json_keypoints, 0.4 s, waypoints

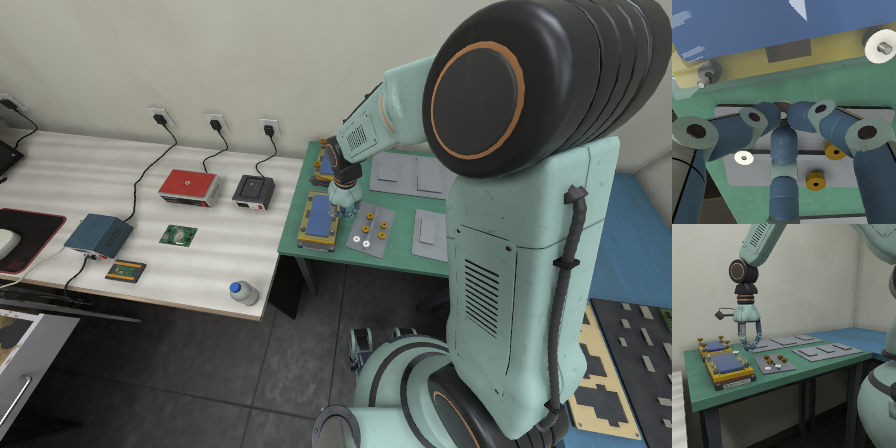R 413 183 907, 0 0 -100, 65 -76 0, 6, tips 0 -11 147, 10 5 147, -9 6 147. Base. Camera 38 210 1503, 49 0 -87, -1 -100 0
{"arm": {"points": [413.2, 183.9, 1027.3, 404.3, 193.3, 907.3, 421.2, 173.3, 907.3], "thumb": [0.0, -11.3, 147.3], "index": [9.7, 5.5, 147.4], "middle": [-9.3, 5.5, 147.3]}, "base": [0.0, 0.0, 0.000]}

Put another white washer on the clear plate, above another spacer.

{"arm": {"points": [477.4, 262.3, 1029.5, 471.0, 270.0, 909.5, 483.9, 254.7, 909.5], "thumb": [0.0, -7.4, 145.4], "index": [4.6, 2.5, 144.7], "middle": [-4.3, 2.5, 144.7]}}
